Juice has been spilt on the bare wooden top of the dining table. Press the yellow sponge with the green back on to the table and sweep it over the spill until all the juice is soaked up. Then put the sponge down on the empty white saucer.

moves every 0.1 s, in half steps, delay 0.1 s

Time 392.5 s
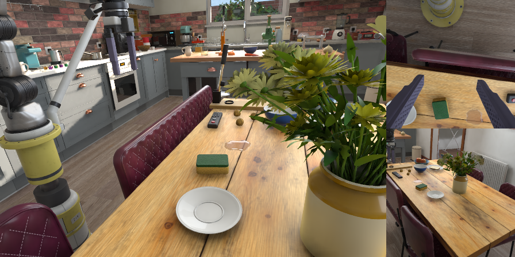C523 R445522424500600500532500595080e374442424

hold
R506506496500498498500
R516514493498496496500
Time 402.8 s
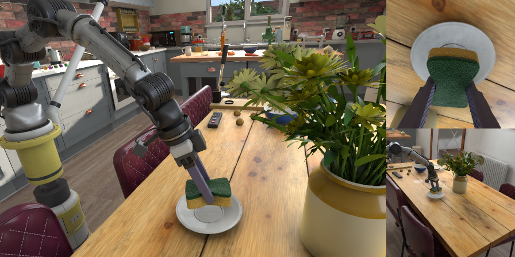C523 R501579350537593500499500600044e423486384

R500510500
R500520500
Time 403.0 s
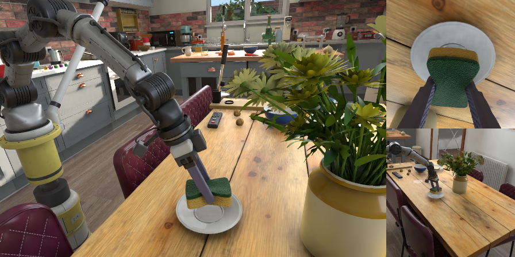C523 R501579350537593500499500600044e423486384

R500530500
R500536500
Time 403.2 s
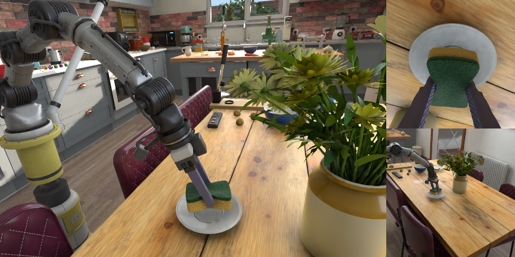C523 R501581350537593500499500600044e423487383

R500534500
R500522500
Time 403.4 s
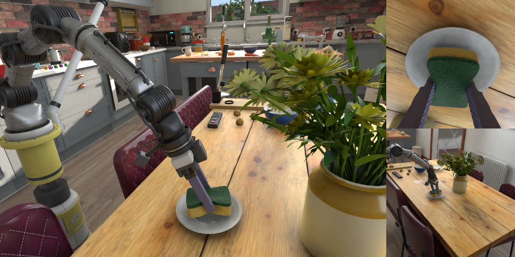C523 R501586350537593500499500600044e424489383

R502510500
hold
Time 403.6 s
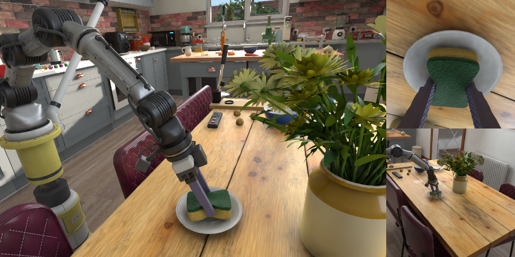C523 R501587350537593500499500600044e425491383

hold
hold
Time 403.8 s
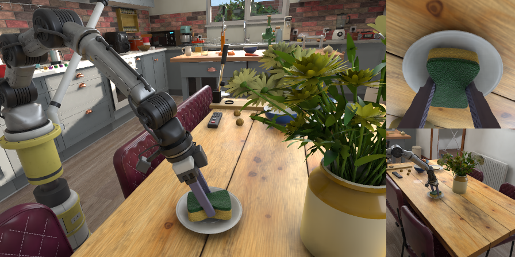C523 R501588350537593500499500600044e425491382

R500500500500500500536
hold
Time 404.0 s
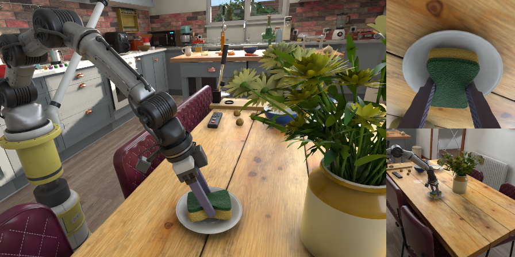C523 R501588350537593500499500600044e425491382

hold
hold
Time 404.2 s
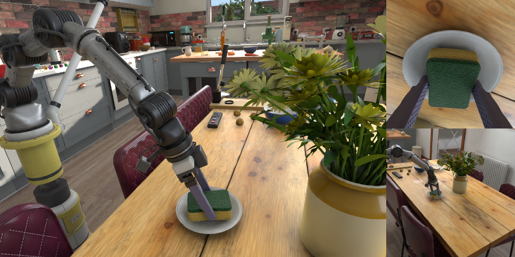C523 R501588350537593500499500600070e425491382

hold
hold
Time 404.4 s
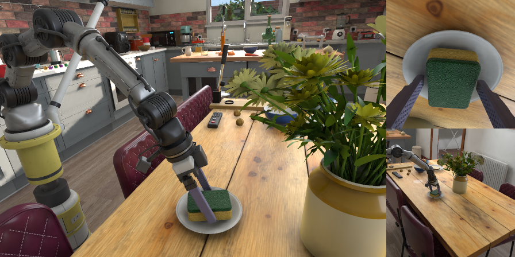C523 R501588350537593500499500600080e425491382

R496492500
R492480499
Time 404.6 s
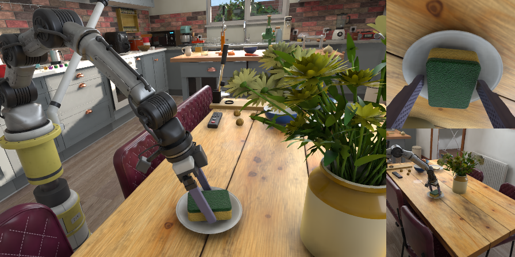C523 R501588350537593500499500600080e425491382

R484462499
R476442500
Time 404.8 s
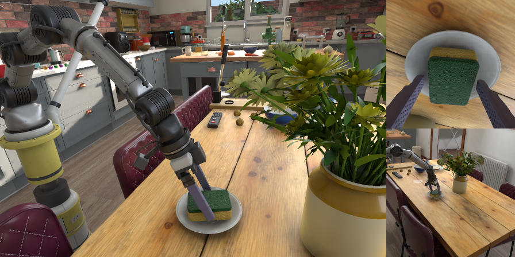C523 R500585350537593500499500600080e424489383

R470428500
R470424500
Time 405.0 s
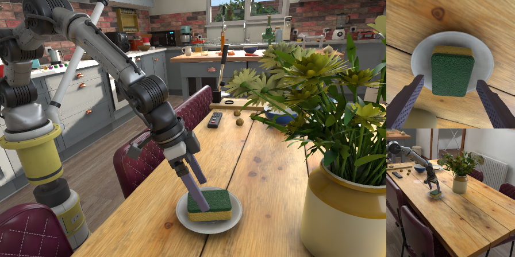C523 R497578350538593500499500600080e421484384

R474434500
R480452499
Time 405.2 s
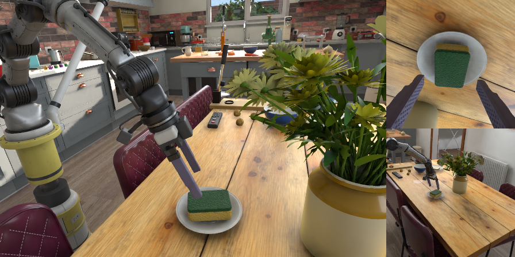C523 R494569350538593500499500600080e417478385

R488474499
R496490500
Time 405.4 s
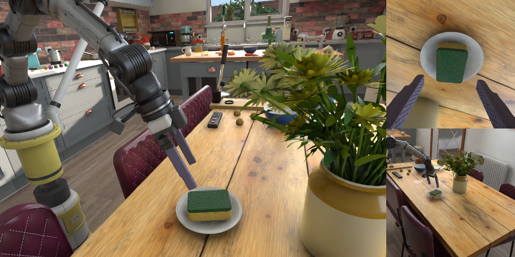C523 R492565350538593500499500600080e415474386

hold
hold
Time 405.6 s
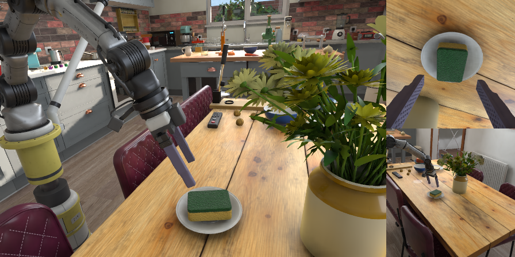C523 R492565350537593500499500600080e414474386

hold
hold
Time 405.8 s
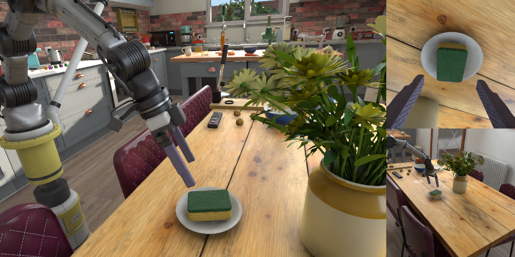C523 R492565350537593500499500600080e414474386

hold
hold
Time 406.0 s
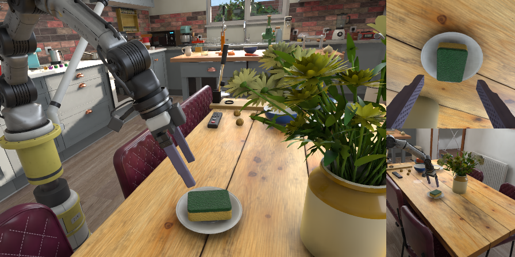C523 R492565350537593500499500600080e414474386

hold
hold
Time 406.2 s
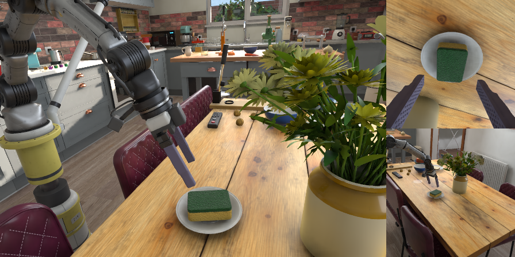C523 R492565350537593500499500600080e414474386

hold
hold
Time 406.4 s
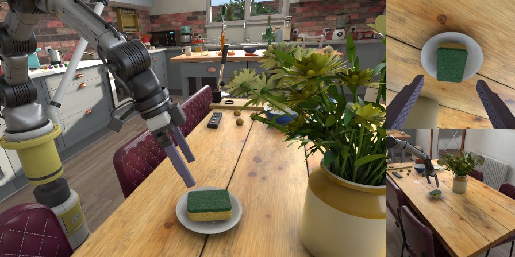C523 R492565350537593500499500600080e414474386

hold
hold
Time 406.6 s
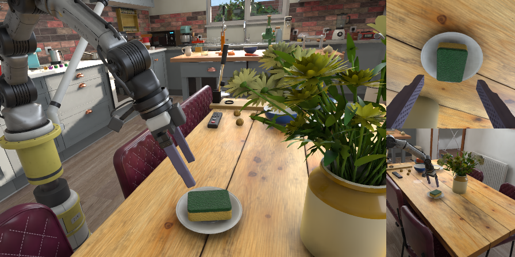C523 R492565350537593500499500600080e414474386

hold
hold
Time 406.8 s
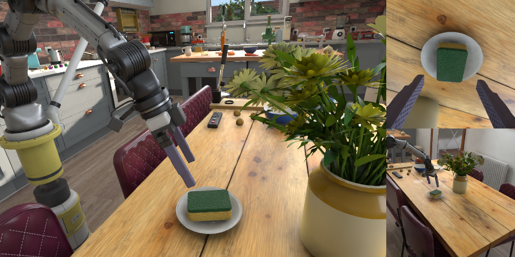C523 R492565350537593500499500600080e414474386

done
